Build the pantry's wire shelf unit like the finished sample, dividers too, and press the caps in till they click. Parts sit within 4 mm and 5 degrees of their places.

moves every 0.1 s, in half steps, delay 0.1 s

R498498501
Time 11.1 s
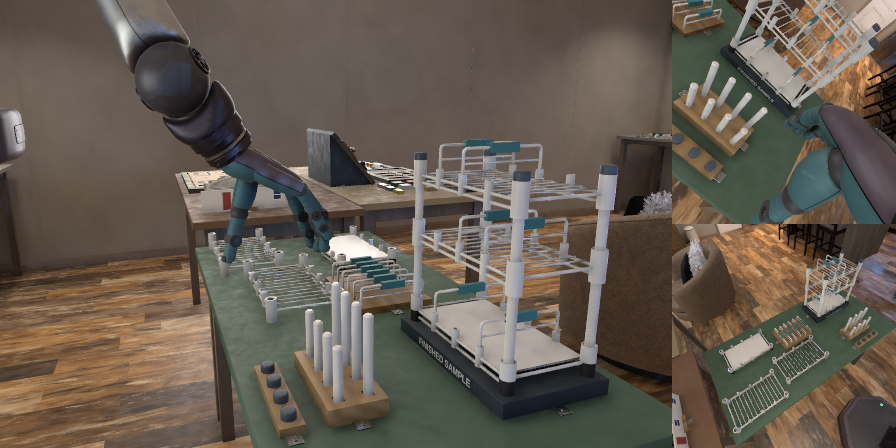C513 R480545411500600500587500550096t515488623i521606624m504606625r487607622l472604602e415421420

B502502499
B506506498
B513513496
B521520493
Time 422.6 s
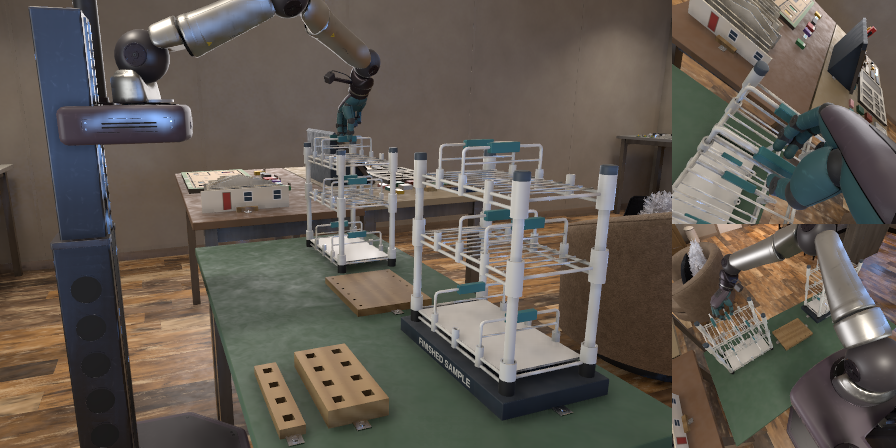C513 R508525649500600500464500593025t515527624i524567625m506567625r490540566l479539560e473441557

R496464498500500498500
R487442493503500494500
R469430487505500488500
R440434473509500477500
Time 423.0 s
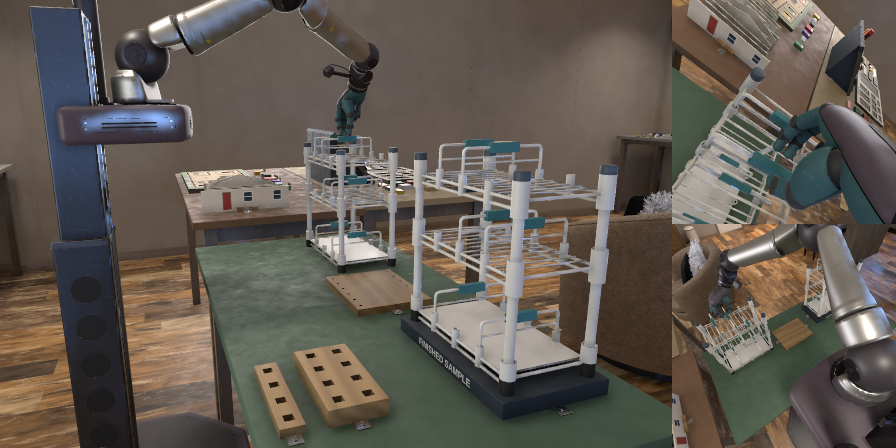C513 R508520649502600500464500593025t515527624i524567625m506567625r490540566l479539560e472438557

R414452463514500467500
R396476457517500458500
R392492454517500454500
R394506456517500454500
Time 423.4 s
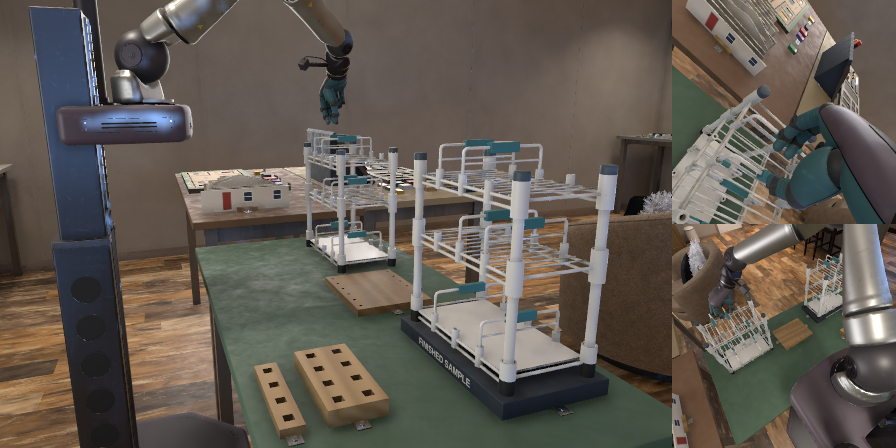C513 R496512644519598507465500594025t515527624i524567625m506567625r490540566l479539560e464424546

R400516459517500454500
R408532462519500454500
R415544467519498452500
R429560470519498452500
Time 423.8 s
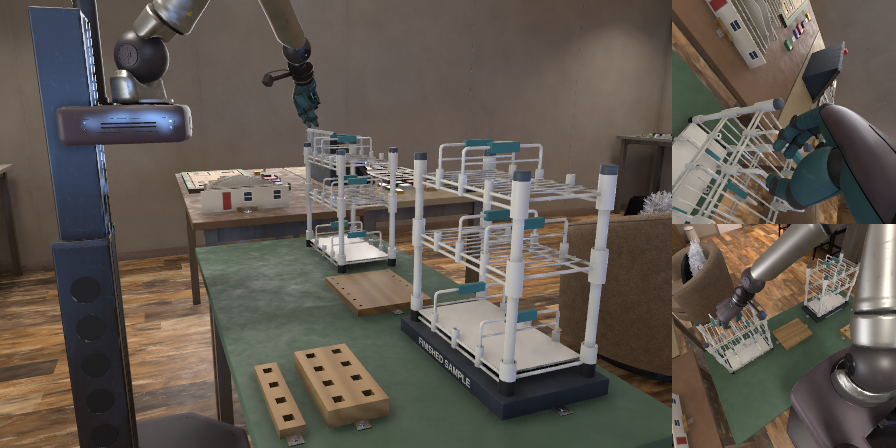C513 R482515638544588516465500594025t515527624i524567625m506567625r490540566l479539560e453412539

R440570475519500452500
R456580481519500452500
R467586486519500452500e572574580
R477594489517500452500e594614577
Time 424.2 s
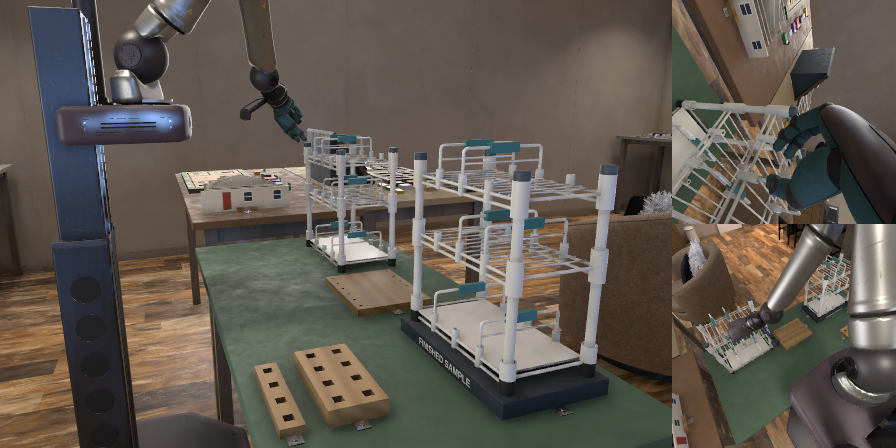C513 R473526635565572525464500593025t515527624i524567625m506567625r490540566l479539560e453411547

R485600490517502452500
R491608493517502452500
R498612496517502452500
R516608504517500458500e565682551
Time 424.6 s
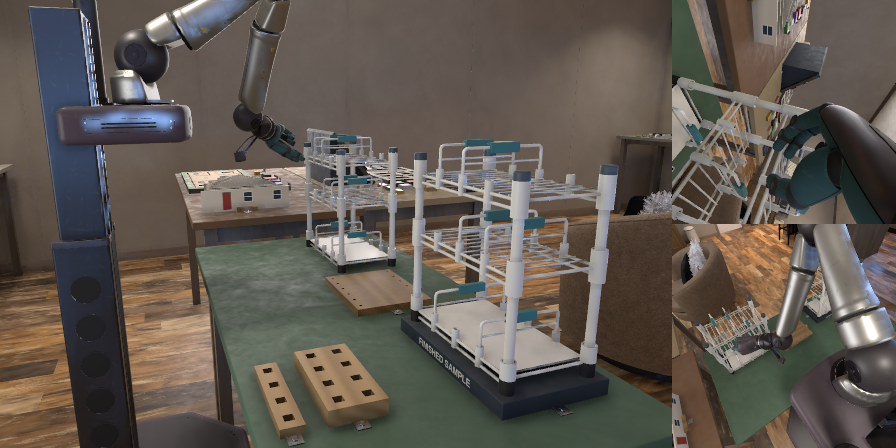C513 R472541634581550531464500593025t515527624i524567625m506567625r490540566l479539560e469432559

R533596510514500467500e540652537
R547570515508500479500e522596516
R547544515
R535522512
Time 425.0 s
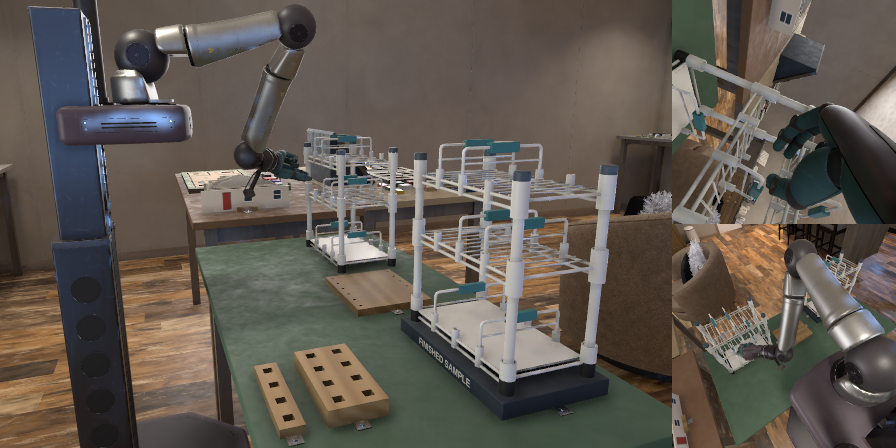C513 R477555636588533534464500593025t515527624i524567625m506567625r490540566l479539560e477457566

R517508506
hold
hold
hold
R510502503
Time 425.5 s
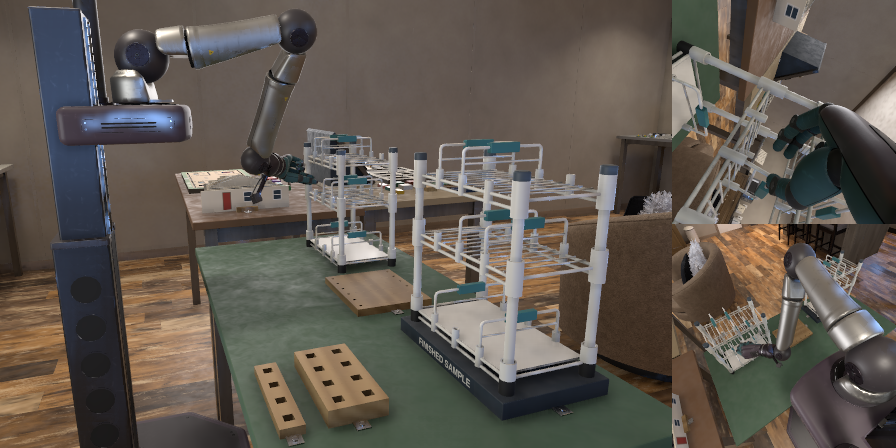C513 R481557637588532534464500593025t515527624i524567625m506567625r490540566l479539560e478460567

R521506510
R531510515
R533510516
R529510513
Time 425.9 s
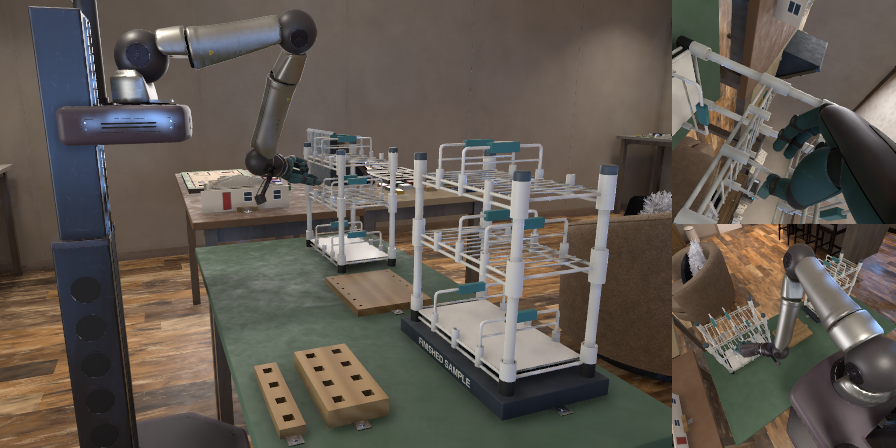C513 R484558639588532534465500593025t515527624i524567625m506567625r490540566l479539560e477460567

R523508509
R515506506
R510502505
R503500506
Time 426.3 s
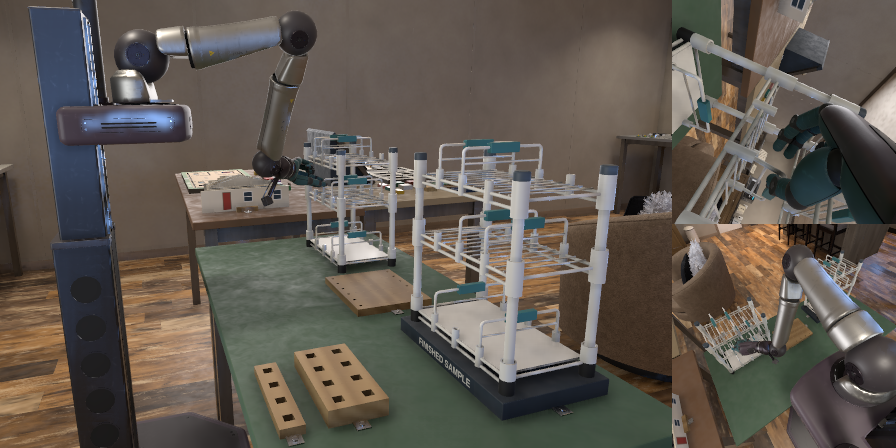C513 R488560641588532534464500593025t515527624i524567625m506567625r490540566l479539560e477460568

hold
R498498504
R496498504
hold
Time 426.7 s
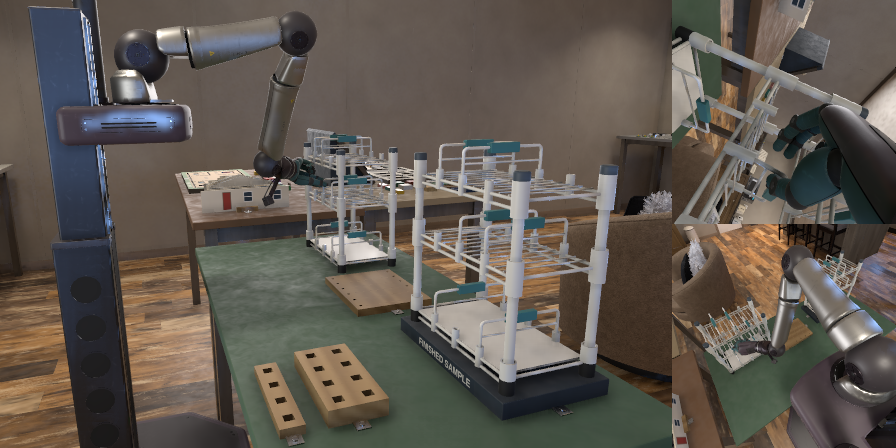C513 R488560642588533533465500594025t515526624i524567625m506567625r490540566l479539560e477461569

hold
R498498500
hold
hold
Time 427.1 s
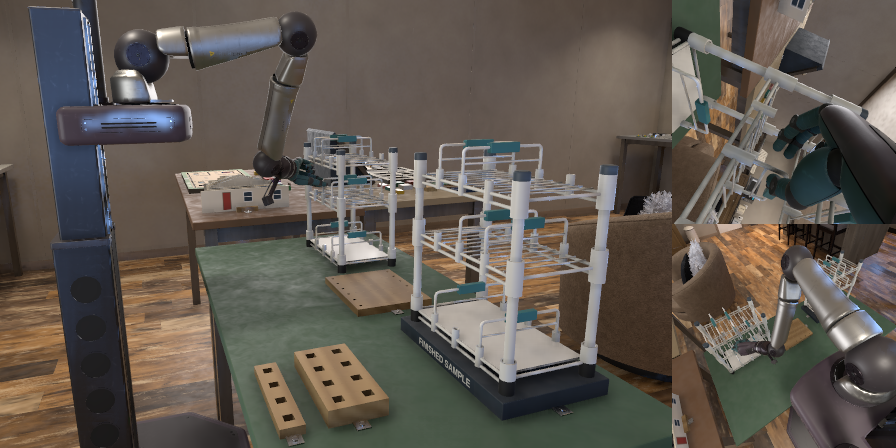C513 R488560643588533534465500593025t515526624i524567625m506567625r490540566l479539560e477461569

hold
hold
R498498496
R497498494
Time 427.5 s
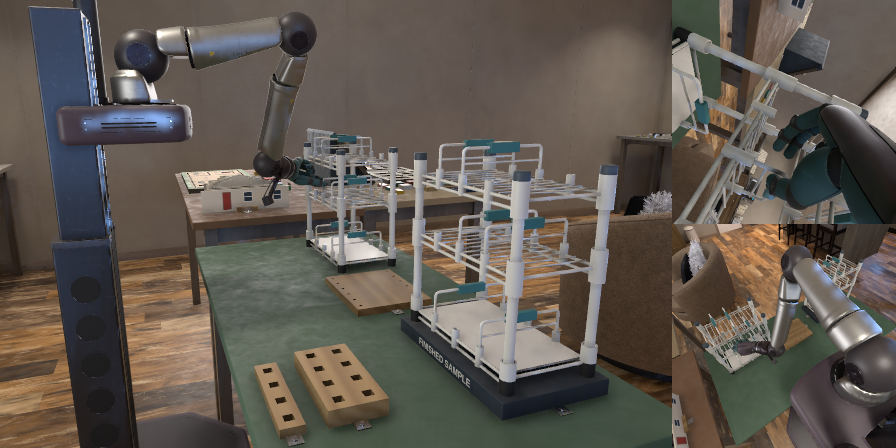C513 R488560643588533534465500593025t515526624i524567625m506567625r490540566l479539560e477461569

R493496489
R488494485
R476488481
R464486478
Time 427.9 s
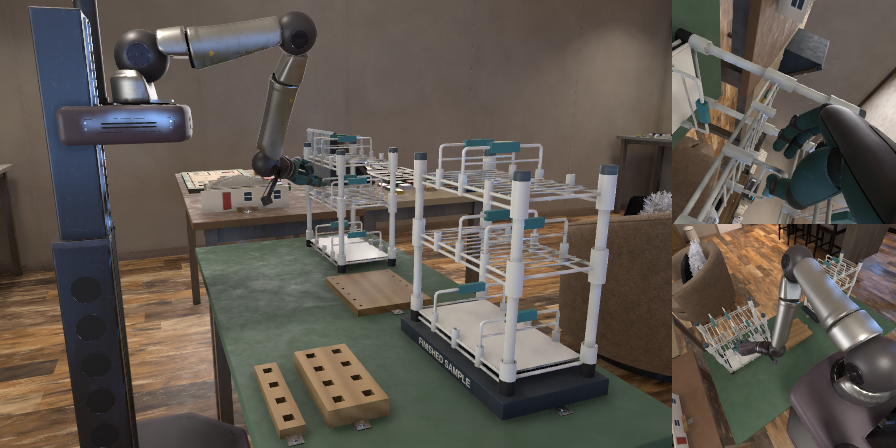C513 R487559641588533534464500593025t515526624i524567625m506567625r490540566l479539560e477460569

R454482477e501496492
R450480479e501498492
R462484484
hold
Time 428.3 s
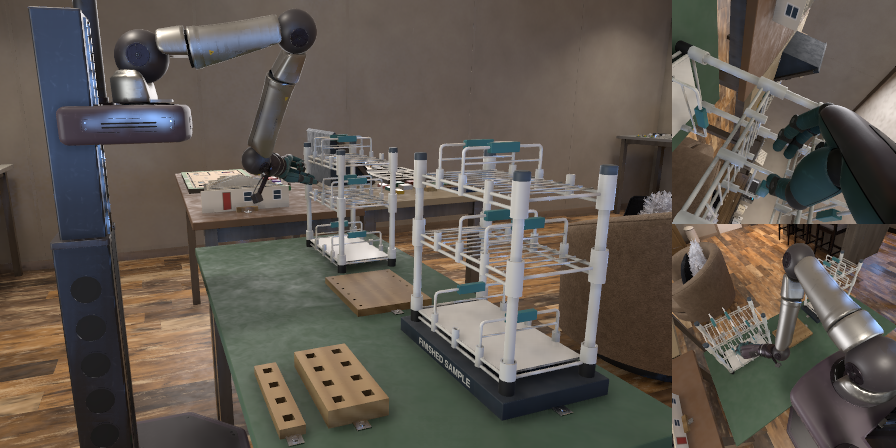C513 R480557638588533534464500593025t515526624i524567625m506567625r490540566l479539560e477459568

hold
hold
hold
R484490484t500488500i500512500m500513500
R469480467t500483500i500518500m500518500
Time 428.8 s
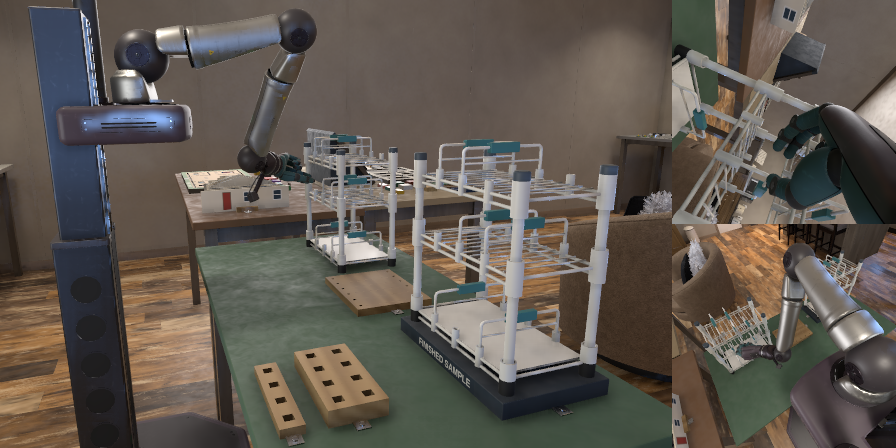C513 R479556638588533534465500593026t515526624i524567625m506567625r490540566l479539560e477459567

R462466440
R467454416
R485442394
R507436380e485420412
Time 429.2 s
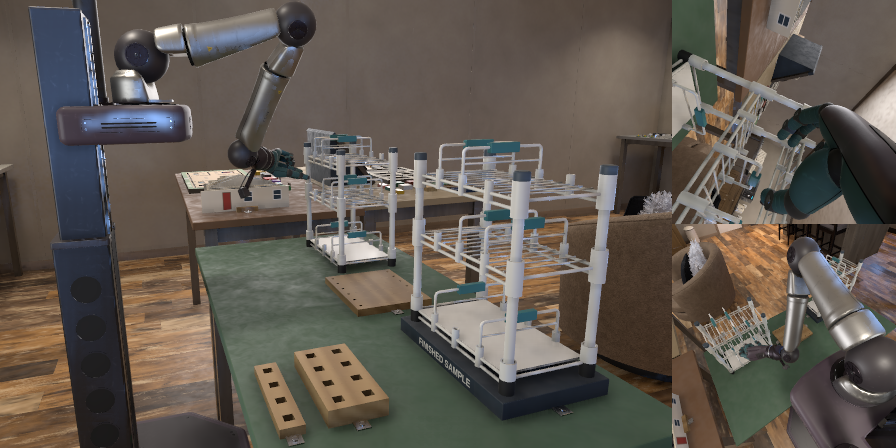C513 R474551628588533534464500593059t515510624i524584625m506584625r490540566l479539560e477456564

R524434374e474408403
R536436375e464402402
R542438376
R547438378
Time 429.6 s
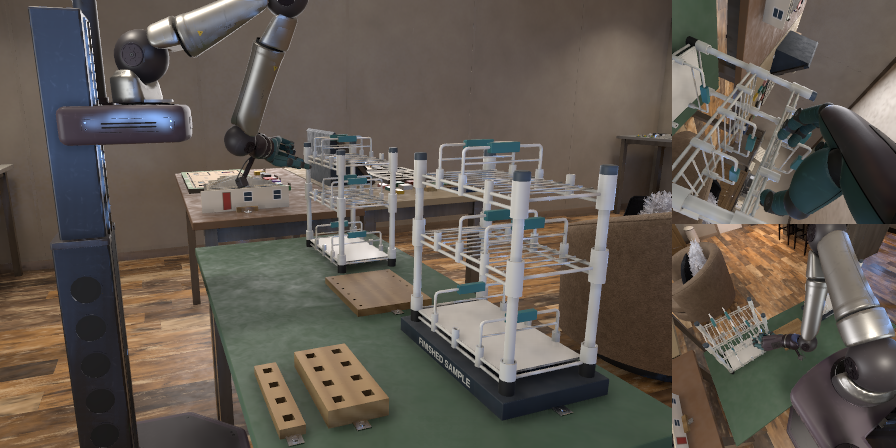C513 R477541609588533534464500593060t515509624i524585625m506585625r490540566l479539560e474443550

R555436381
R565436386
R580438396
R592440407
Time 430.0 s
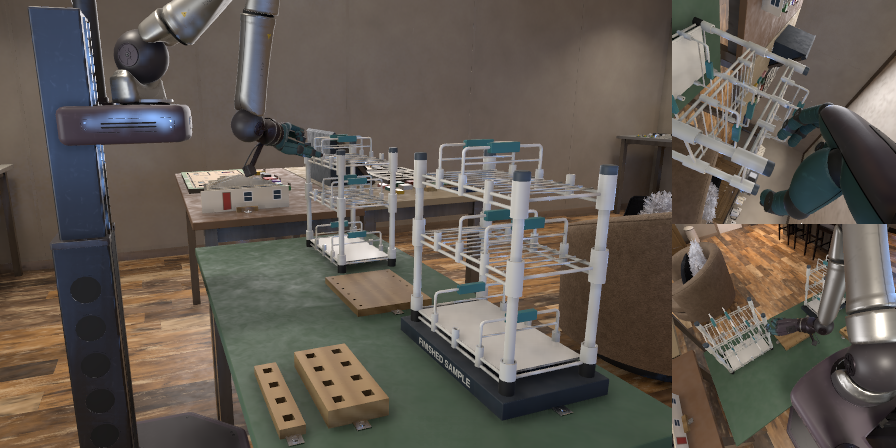C513 R486531591588532534464500593060t515509624i524585625m506585625r490540566l479539560e465426538

R607444425
R617448442
R621456463
R617464480
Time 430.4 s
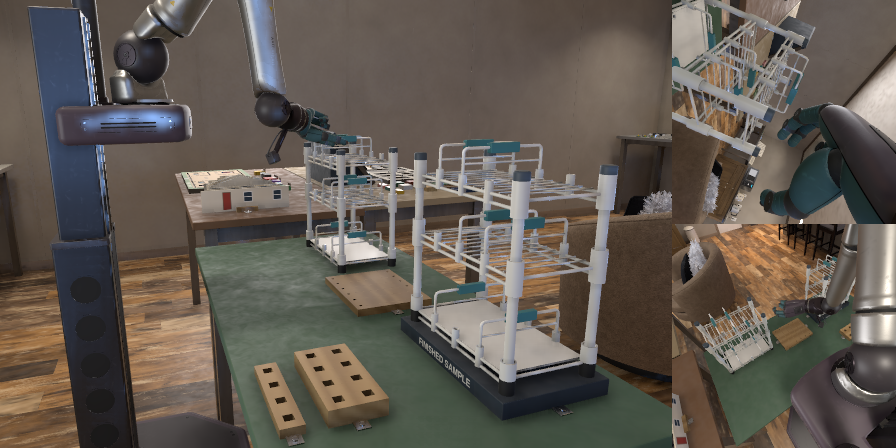C513 R503523579588533534464500593060t515509624i524585625m506585625r490540566l479539560e456416535

R599472493
R579480498
R548488501
R524492501
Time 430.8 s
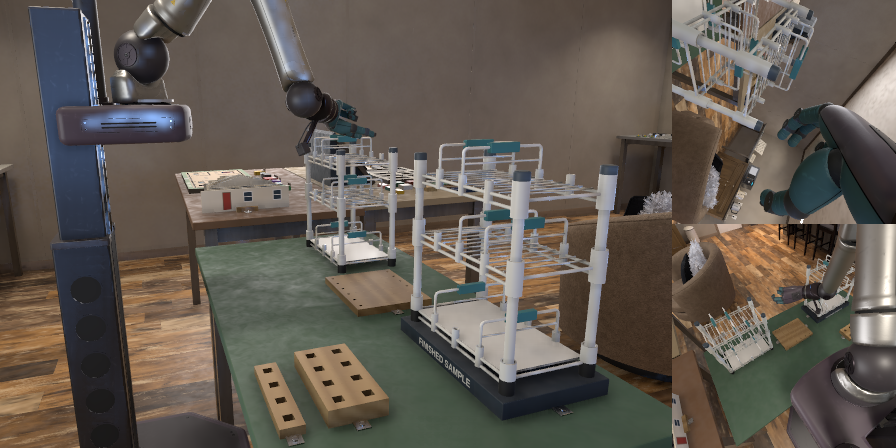C513 R519518578588533534464500593060t515509624i524585625m506585625r490540566l479539560e455415536

hold
R500498500
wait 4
R496500502
hold
hold
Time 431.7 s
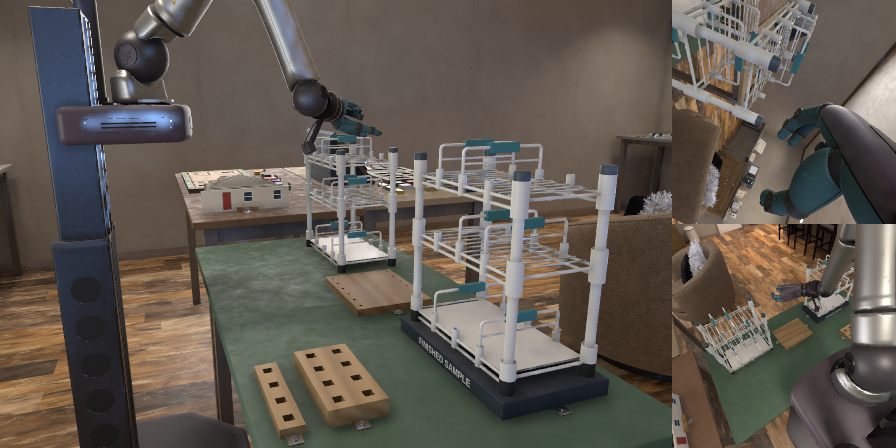C513 R521518578588533534464500593060t515509624i524585625m506585625r490540566l479539560e456416537

hold
hold
hold
hold
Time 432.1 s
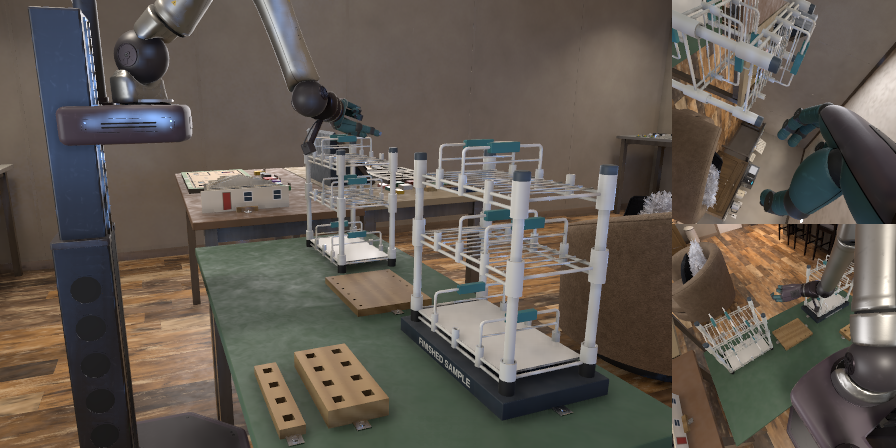C513 R521518578588533534464500593060t515509624i524585625m506585625r490540566l479539560e456416537

hold
hold
hold
hold
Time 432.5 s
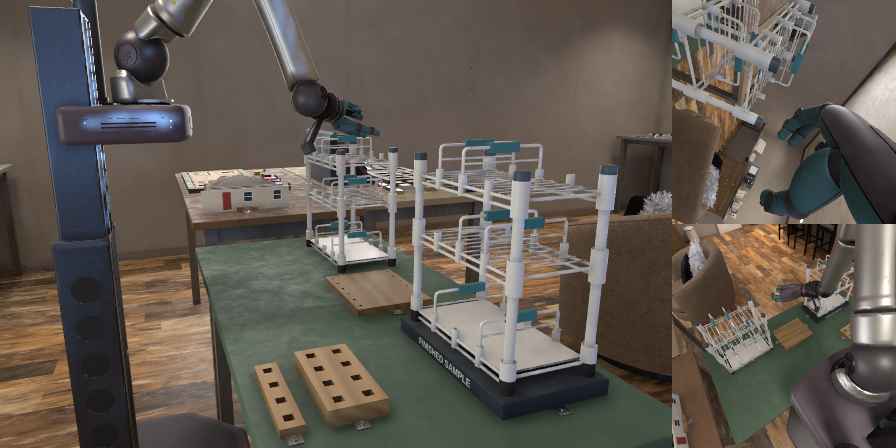C513 R521518578588533534464500593060t515509624i524585625m506585625r490540566l479539560e456416537

done
